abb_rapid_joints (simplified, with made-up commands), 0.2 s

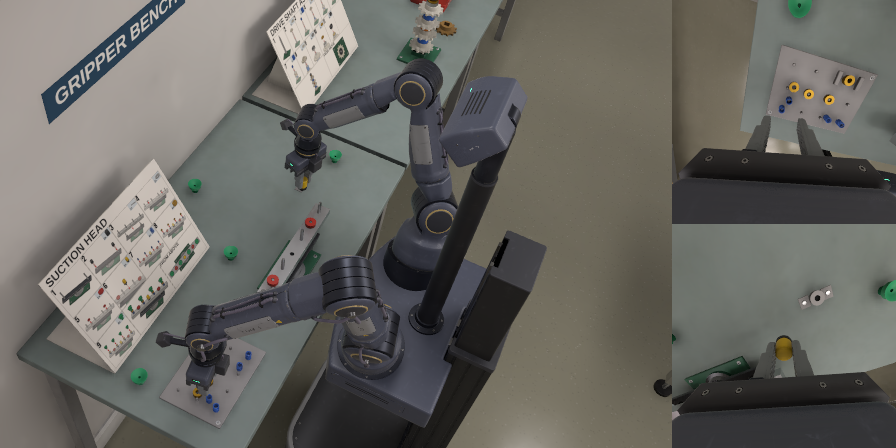R joints -25 26 -26 108 -13 49 27, 428 -212 112, 0 -1 -100, -30 -95 1, 22. L joints 14 8 -19 110 -18 54 -13, 334 427 132, 0 0 -100, 18 -98 0, 37. Torso joints 539. Base. Camera -67 1016 1571, 19 -60 -77, -90 -43 12
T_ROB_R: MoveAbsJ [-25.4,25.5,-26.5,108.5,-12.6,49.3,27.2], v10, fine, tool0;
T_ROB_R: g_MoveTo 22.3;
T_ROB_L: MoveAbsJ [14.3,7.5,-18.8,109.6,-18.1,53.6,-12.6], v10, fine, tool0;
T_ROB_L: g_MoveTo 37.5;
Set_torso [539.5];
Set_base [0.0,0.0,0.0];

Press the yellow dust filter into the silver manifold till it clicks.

T_ROB_R: MoveAbsJ [-32.9,23.7,-25.4,110.2,-13.0,52.2,35.1], v300, fine, tool0;
T_ROB_R: g_MoveTo 0.0;
Set_base [0.1,0.0,0.0];
